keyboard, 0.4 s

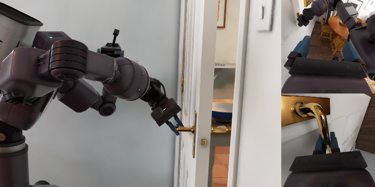R 139 342 1148, 62 76 -19, -78 62 -7, 16. L -137 130 1586, 1 8 -100, -100 -5 -2, 94. Camera 1340, 0 19 98, 100 -2 0

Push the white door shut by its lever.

R> d52 f18 s15 k16 q4 j1 x16
